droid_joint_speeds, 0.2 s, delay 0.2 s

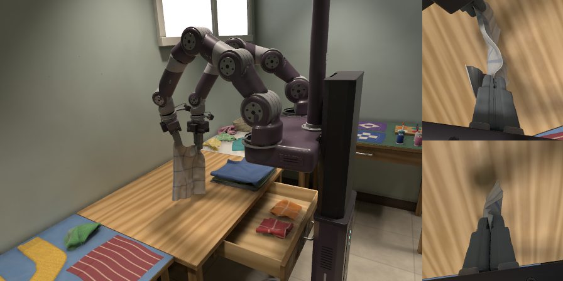R joints -21 41 17 89 10 33 -79, 466 -9 1036, -1 10 -99, -100 -2 1, 5. L joints -2 32 16 94 26 41 34, 483 112 1096, 0 -29 -96, -80 58 -18, 2. Torso joints 866. Base. Camera -282 989 1485, 53 -78 -32, -84 -54 -7

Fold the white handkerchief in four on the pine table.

[-0.09, 0.02, -0.08, -0.07, -0.45, 0.25, 0.47, 1.00, 0.04, 0.04, 0.01, 0.02, 0.11, -0.02, 0.45, 0.96, 0.000, 0.000, 0.000, 0.00]
